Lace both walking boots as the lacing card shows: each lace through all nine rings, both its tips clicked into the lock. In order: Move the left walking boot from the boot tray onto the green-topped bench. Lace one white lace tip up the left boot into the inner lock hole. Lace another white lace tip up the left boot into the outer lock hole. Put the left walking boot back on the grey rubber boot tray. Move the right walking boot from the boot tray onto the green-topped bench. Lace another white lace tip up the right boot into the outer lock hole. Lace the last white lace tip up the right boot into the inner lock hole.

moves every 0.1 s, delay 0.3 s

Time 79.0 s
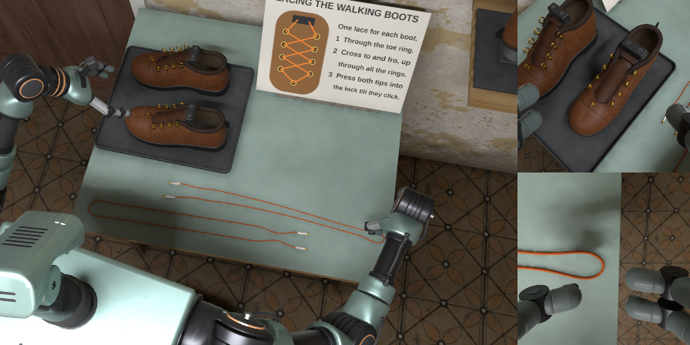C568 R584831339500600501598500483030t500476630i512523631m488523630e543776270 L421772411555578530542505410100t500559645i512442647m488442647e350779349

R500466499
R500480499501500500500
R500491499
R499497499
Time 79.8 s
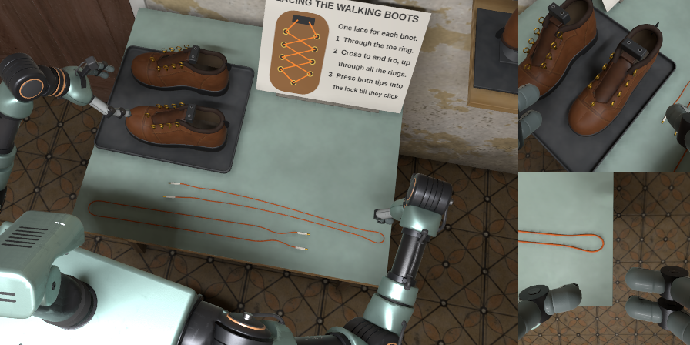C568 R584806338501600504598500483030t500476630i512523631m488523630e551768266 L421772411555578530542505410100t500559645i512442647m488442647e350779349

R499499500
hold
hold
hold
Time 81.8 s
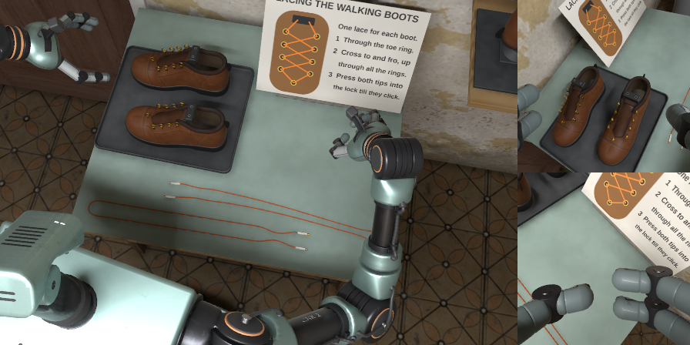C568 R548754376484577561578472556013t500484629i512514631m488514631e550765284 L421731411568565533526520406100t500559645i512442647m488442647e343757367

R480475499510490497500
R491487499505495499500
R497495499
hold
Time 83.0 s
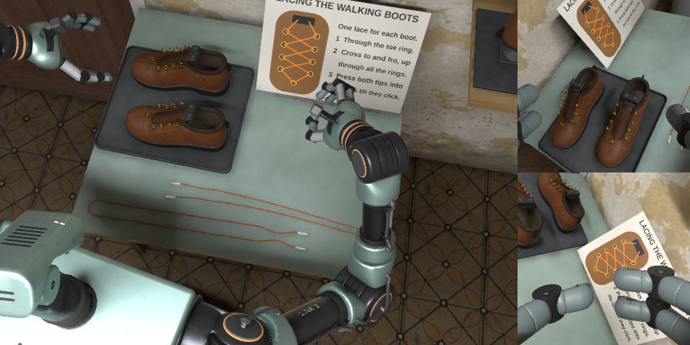C568 R532731377472560575553444564014t500484630i512515631m488515631e551762288 L424731411569565532525520405100t500559645i512442647m488442647e346757367

B471453430
B474458438
L494501503500500500500 B479465448
B485475461
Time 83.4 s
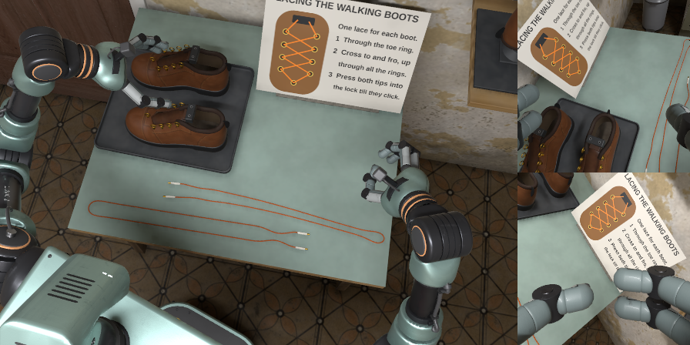C568 R566731335487560579564445553014t500484630i512515631m488515631e566761241 L466730389574565518506520402100t500559645i512442647m488442647e383757362

B493488480
hold
hold
hold
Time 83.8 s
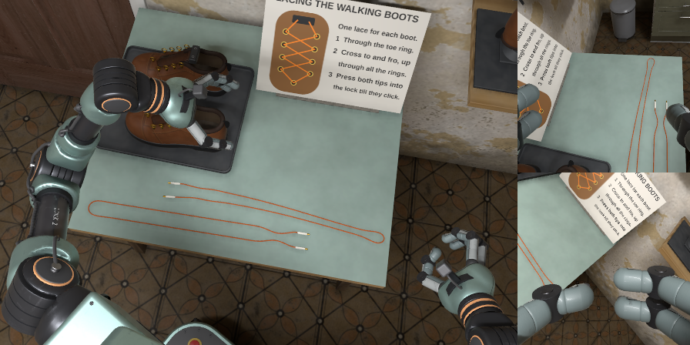C568 R582731303497560580571444544014t500484630i512515631m488515631e569762216 L490730370575565508492521403100t500559645i512442647m488442647e402757356

hold
hold
hold
hold
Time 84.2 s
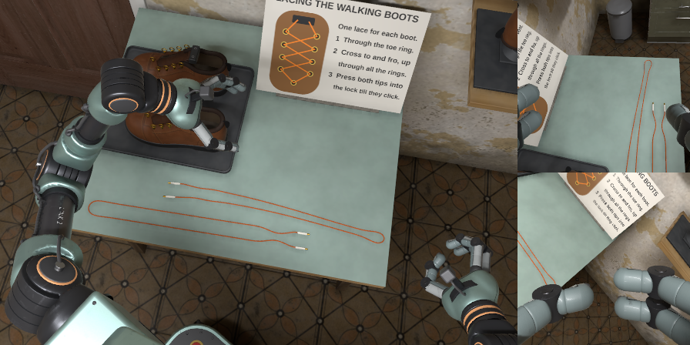C568 R581731305498560580571445544014t500484630i512515631m488515631e569762216 L490731373575565508492520402100t500559645i512442647m488442647e402757356

hold
hold
hold
L499499498
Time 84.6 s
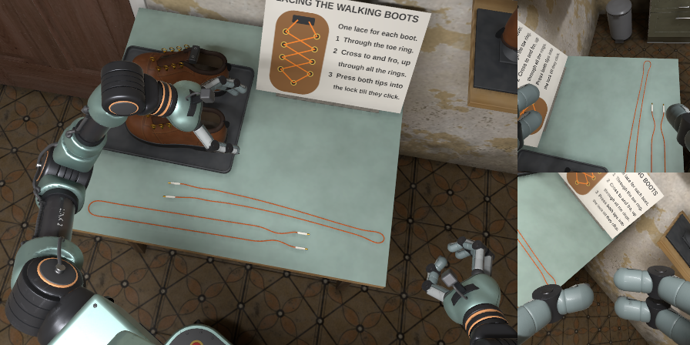C568 R582731303498560580571444544014t500484630i512515631m488515631e570762215 L490730371575565508492521402100t500559645i512442647m488442647e402757356

R500503498e499504502 L499502498e502505500
R499508499e499510502 L499508499e503510500
R499514499e499516502 L499515499e503517500
R499519499e500520501 L499519500e502521500
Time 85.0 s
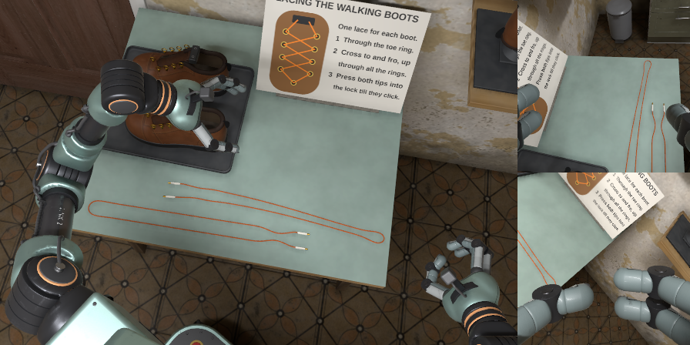C568 R582731304498560580571444544014t500484630i512515631m488515631e570762215 L490731371575565508492521402100t500559645i512442647m488442647e402758356

R500524499e499524500 L499523499e500524499
R500527499e498526498 L499527499e498526497
R499525498e498525499 L499525498e499525498
R499523498e499523500 L499523499e501524499
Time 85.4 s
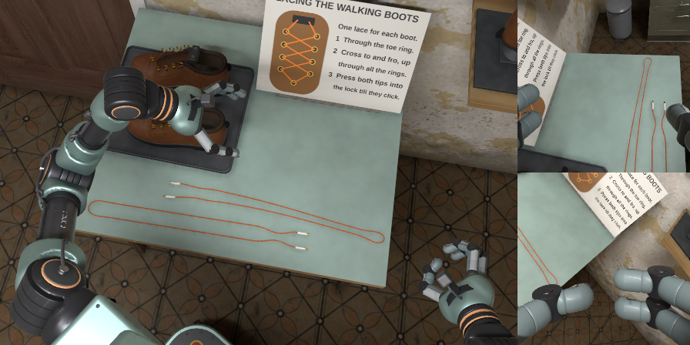C568 R582738304498560580571445544014t500484630i512515631m488515631e569770215 L490738372575565508492521402100t500559645i512442647m488442647e401766356

R499521499e499523501 L499521499e502523500
R500521499e499522502 L499522499e502523499
R500520499e500522503 L499520499e503523500
R499522499e499523502 L499521499e503524500
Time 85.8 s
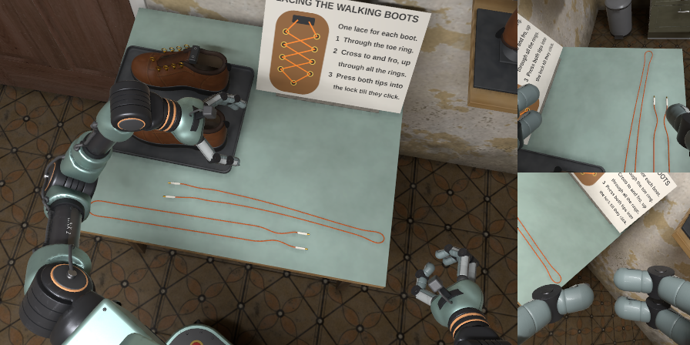C568 R582749304498560580571444544014t500484630i512515631m488515631e569780214 L490749371575565508492521402100t500559645i512442647m488442647e400775355

R499522499e499523501 L499522499e503524500
R499522499e499523501 L499522499e502524499
R500518499e500521503 L499519499e504522500
R499520499e500522502 L499520499e503523500
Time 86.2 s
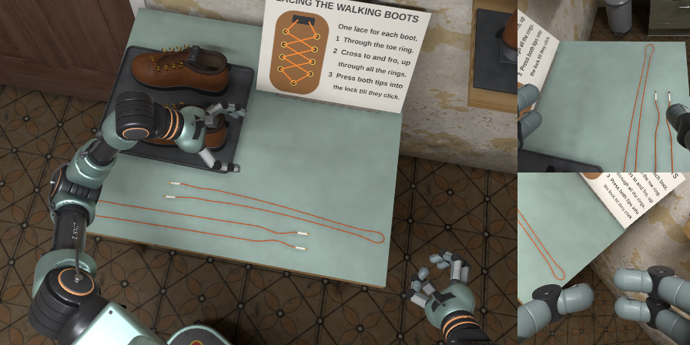C568 R582758304498560580571445544014t500484630i512515631m488515631e569790214 L490758371575565508492521402100t500559645i512442647m488442647e400785355

R499520499e500522502 L500520499e503523500
R499521499e499522501 L500521499e502523500
R500519499e500521502 L499519499e502522500
R500520499e500521502 L499520499e502522500
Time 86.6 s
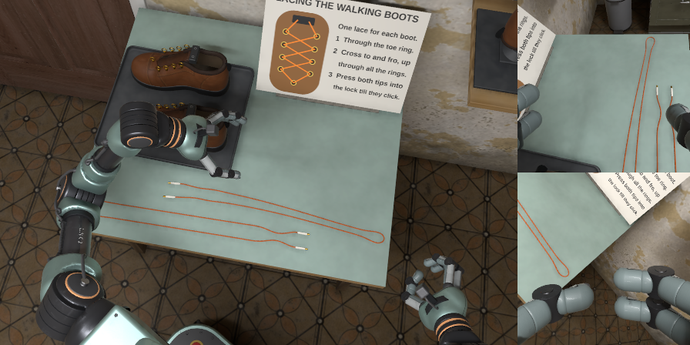C568 R582767304498560580571444544014t500484630i512515631m488515631e569799214 L490767371575565508492521402100t500559645i512442647m488442647e401794355

R499519499e500521502 L499519499e503522500
R499517499e500520504 L499517499e505521501
R499512499e501516505 L499512499e507517503
R500506499e501509504 L499505499e505510502
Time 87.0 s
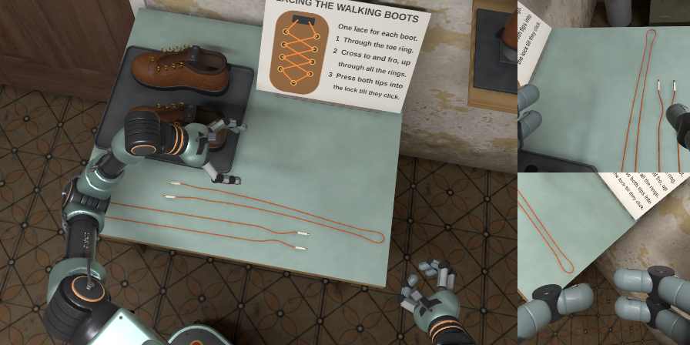C568 R582776304498560580571444544014t500484630i512515631m488515631e569807215 L490776371575565508492521402100t500559645i512442647m488442647e401803355

hold
hold
L499500499
hold
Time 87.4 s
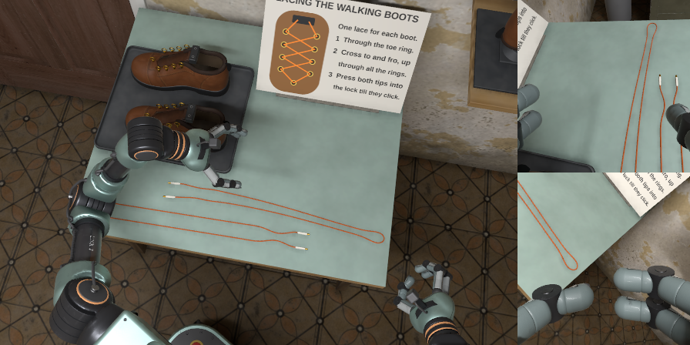C568 R582780304498560580571445544014t500484630i512515631m488515631e570811216 L490780371575565508492521402100t500559645i512442647m488442647e402807356

hold
R499499499 L497500505500500501500
L492501514499500502500
L484502527499501504500
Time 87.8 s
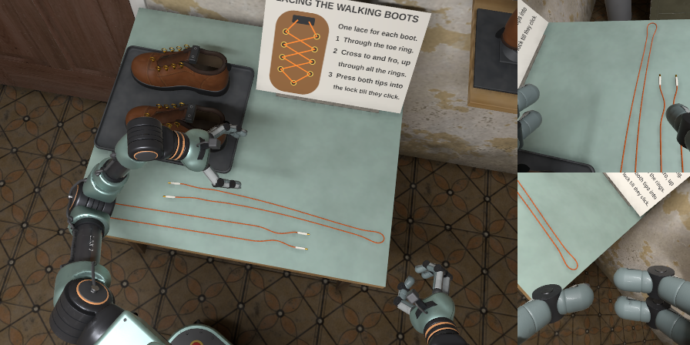C568 R582780304498560580571444544014t500484630i512515631m488515631e570811216 L490780371575565508492521402100t500559645i512442647m488442647e402807356

L474504542498501506500
L465504551497501506500
L460504552497501505500
L455502550497501504500
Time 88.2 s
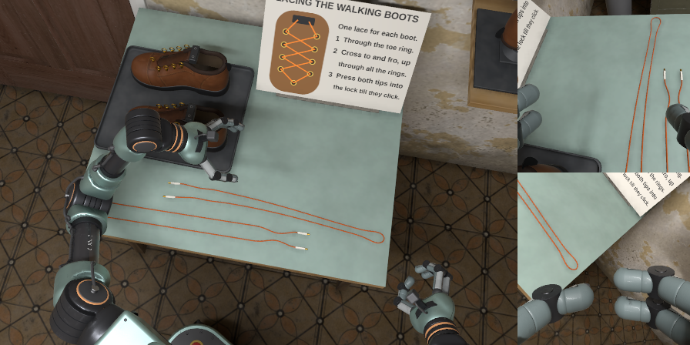C568 R582780304498560580571444544014t500484630i512515631m488515631e570811216 L487781377573568507491520402100t500559645i512442647m488442647e400805357

L450501548496502502500
L448500542496502500500
L447499537497501499500
L455499527498500498500
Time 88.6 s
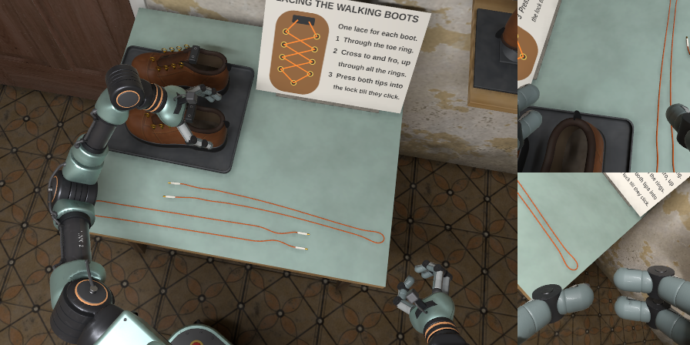C568 R582780304498560580571444544014t500484630i512515631m488515631e570811216 L472783400568573502488514402100t500559645i512442647m488442647e393796359

L467498518498500498500
L481499509
L493499503500500500500
hold
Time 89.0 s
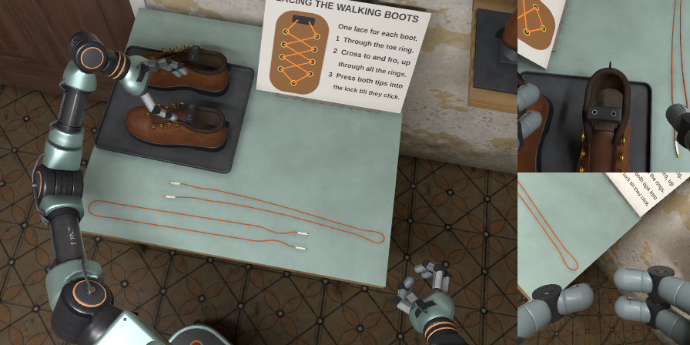C568 R581780304498560580571444544014t500484630i512515631m488515631e570811216 L451783417569572496485508401100t500559645i512442647m488442647e386787360

hold
hold
hold
hold
